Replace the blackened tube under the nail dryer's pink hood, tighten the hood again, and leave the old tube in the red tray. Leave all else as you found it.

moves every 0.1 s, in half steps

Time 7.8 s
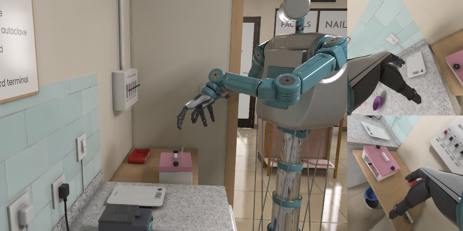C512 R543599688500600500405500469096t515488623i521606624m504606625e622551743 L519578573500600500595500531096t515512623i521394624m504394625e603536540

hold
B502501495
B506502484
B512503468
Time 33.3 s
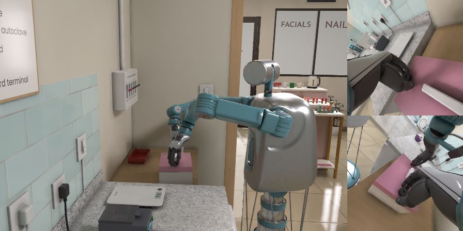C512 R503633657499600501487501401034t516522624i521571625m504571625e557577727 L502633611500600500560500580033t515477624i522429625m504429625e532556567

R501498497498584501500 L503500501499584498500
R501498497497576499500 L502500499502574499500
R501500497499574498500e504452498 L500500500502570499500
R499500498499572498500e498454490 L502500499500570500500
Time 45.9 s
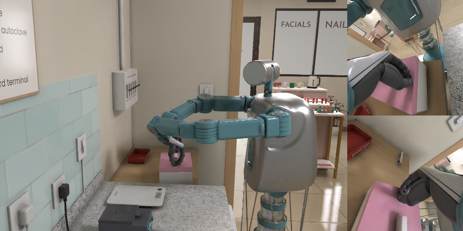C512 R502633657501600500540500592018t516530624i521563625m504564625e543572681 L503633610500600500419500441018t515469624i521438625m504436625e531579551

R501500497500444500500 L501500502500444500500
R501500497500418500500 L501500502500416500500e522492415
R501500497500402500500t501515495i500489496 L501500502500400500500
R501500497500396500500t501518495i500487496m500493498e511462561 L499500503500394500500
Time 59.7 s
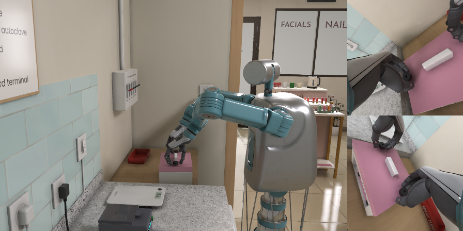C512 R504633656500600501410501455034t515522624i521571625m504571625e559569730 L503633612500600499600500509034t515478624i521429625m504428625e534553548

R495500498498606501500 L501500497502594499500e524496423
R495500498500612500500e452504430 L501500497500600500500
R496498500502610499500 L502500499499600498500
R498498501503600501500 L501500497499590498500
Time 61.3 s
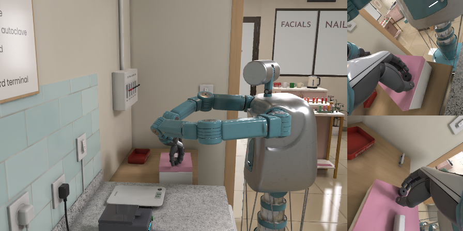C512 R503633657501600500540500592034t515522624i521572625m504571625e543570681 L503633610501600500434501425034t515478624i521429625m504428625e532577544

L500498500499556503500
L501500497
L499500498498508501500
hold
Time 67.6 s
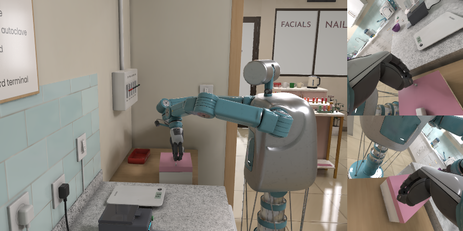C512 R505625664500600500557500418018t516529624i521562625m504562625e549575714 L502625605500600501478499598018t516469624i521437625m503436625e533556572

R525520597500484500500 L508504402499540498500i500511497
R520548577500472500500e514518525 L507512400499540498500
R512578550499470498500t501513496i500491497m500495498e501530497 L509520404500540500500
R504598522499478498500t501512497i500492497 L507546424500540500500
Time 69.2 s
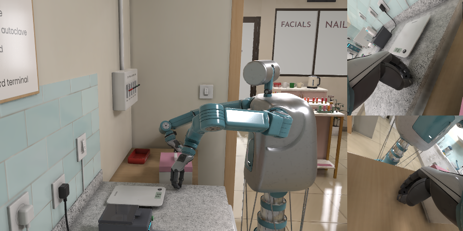C512 R509660681500600500572500431018t515529624i521562625m504563625e552591715 L505647578501600500553500585018t515470624i521437625m504436625e534563540

Rt500499500i500501500m500501500 Lt501501500i500499500m500499500
Rt500499500i500502500m500502500 Lt501501500i500499500m500499500
Rt500498500i500502500m500502500 Lt500502500i500498500m500498500
Rt500498500i500503500m500503500 Lt500502500i500497500m500497500
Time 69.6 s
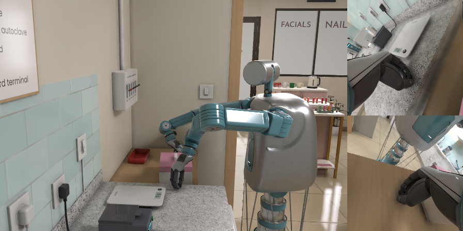C512 R509660681500600500572500431023t515527624i521564625m504565625e552591715 L505647578501600500553500585022t515472624i522435625m504434625e534563540

Rt500495500i500507500m500506500 Lt500506500i500494500m500494500
Rt500496500
Lm500497500
hold
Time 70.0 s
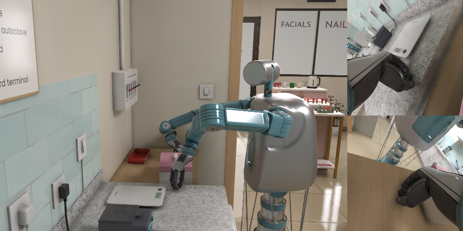C512 R509660681500600500572500431033t515523624i521571625m504571625e552591715 L505647578501600500553500585034t515478624i522429625m504428625e534563540

hold
L500498500
R500496500 L500488500
R500490500 L500462500
R500482500 L499432503
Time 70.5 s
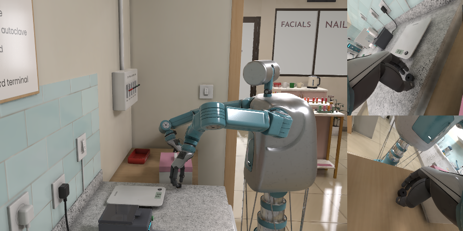C512 R509659681500600500572500431034t515522624i521571625m504571625e552591716 L505644578500600500553500585034t515478624i522429625m504428625e535561539

R500476500 L499408512500506500500
R500472500 L500410529500516500500e514444502
R501466502 L499436551500526500500
R499462503 L498466567500534500500
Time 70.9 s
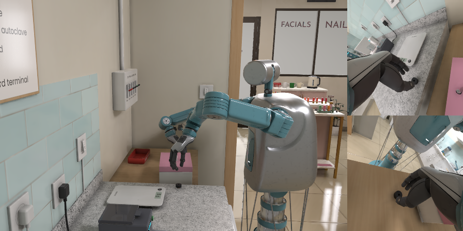C512 R509652681500600500572500431034t515522624i521571625m504571625e552588717 L505627586500600500564500577034t515478624i522429625m504428625e537551539

R498458501 L495488575500540500500
R499458498 L495498575500540500500
R500456500 L498502576500540500500
R501458502 L498502576500540500500e492496541
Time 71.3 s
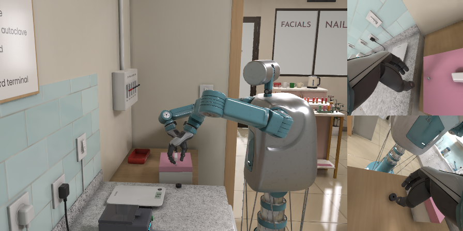C512 R509643681500600500572500431034t515522624i521571625m504571625e553584719 L504626602500600500583500555034t515478624i522429625m504428625e535551548

R499458503 L497502574502540499500
R499458503e501474506 L497502574502538499500
R499460503e500474504 L497502574502538499500
R500464504 L497502574500540500500
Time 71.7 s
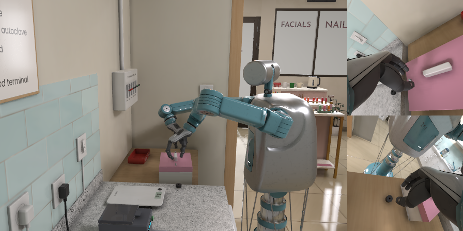C512 R509636681500600500572500431034t515522624i521571625m504571625e553579720 L503626615501600500594499533034t515478624i522429625m504428625e534551556

R498470505 L497500574501540502500
R497476503 L496502572501538502500
R499482503 L497502565500534500500e498504529
R499488503 L498502549502526499500e499502522
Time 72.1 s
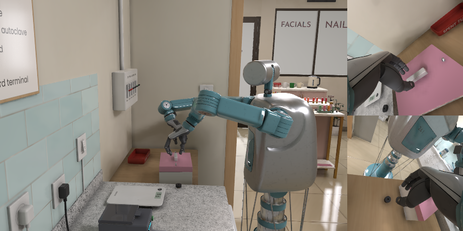C512 R509630682500600500572500431034t515522624i521571625m504571625e553577721 L502627631501600499600500504034t515478624i522429625m504428625e533553563

L499500527503514501500
hold
L500500500500500500500
R500500500
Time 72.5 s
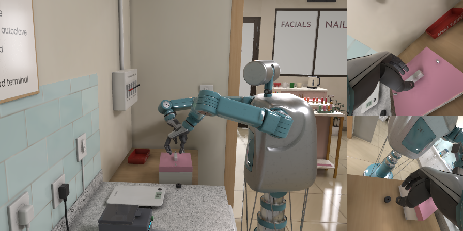C512 R508630682500600500572500431034t515522624i521571625m504571625e553577721 L502627633500600500600500500034t515478624i522429625m504428625e533553565

L500500500500500500500
hold
L499500498
hold
Lt500498500i499502500m500502500
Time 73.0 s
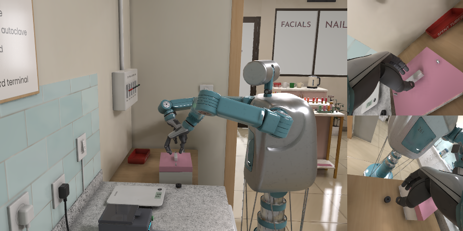C512 R508629682500600500572500431034t515522624i521571625m504571625e553577721 L502627633500600500600500500034t515478624i522429625m504428625e533553564

L501510502i499501500m500501500
L501524502t500493499i500504499m500502499
L502532504500502500500t500496500i500504500m500504500
L502532504t500496499m500502499
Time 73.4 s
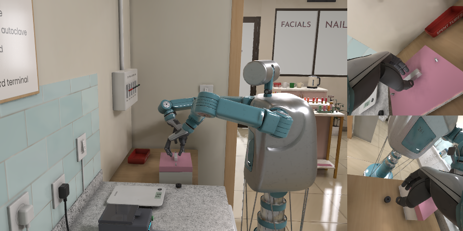C512 R508629682500600500572500431034t515522624i521571625m504571625e553577721 L502630634500600500600500500028t515474624i521432625m504430625e532556565

L501522502t500501500i500499500m500500501
Lt500499500i500501500m500501500
Lt500493499i500505499m500503500
Lt500501500i500500501m500501500
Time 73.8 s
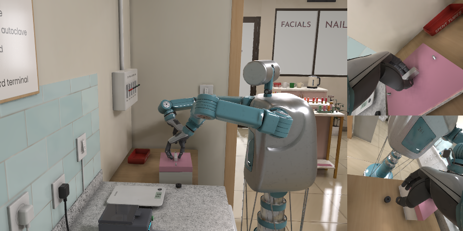C512 R508629682500600500572500431034t515522624i521571625m504571625e553577721 L502633634500600500600500500022t516471624i521435625m504433625e532557566

Li500499500m500501500
Lt500499501i500502500m500504500
Lt500498501i500506500m500505500
Lt500497500i500505500m500505500
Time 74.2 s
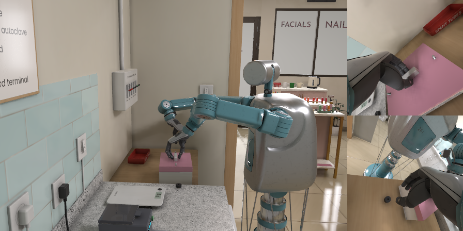C512 R508629682500600500572500431034t515522624i521571625m504571625e553577721 L502633634500600500600500500018t516470624i521437625m504437625e532557566

Lt500495500i500505500m500505500
Li500505500m500505500
Lt499500500i500501500m500501500
Lt500497499i500503499m500501499
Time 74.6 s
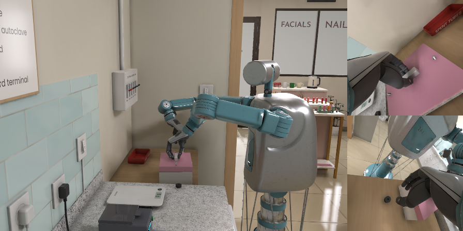C512 R508629682500600500572500431034t515522624i521571625m504571625e553577721 L502633634500600500600500500013t516468625i521440626m504440626e532557566

Lt500492497i500505497m500502498
L502494499t501490497
L502474499t501490497i499506498m500503499
L500452500e508470494
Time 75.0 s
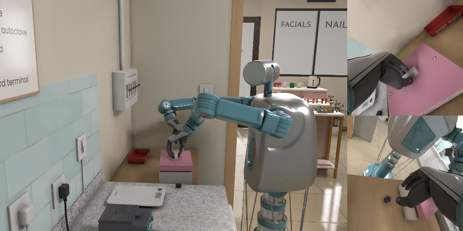C512 R508630682500600500572500431034t515522624i521571625m504571625e553577721 L503630634500600500600500500012t516467624i521441625m504440625e532556565

L500438500e511460491
R499498489500506500500 L501436488e511462477
R496496462500520500500 L506442455500502500500e513464448
R495494436500534500500 L509458419e517470417
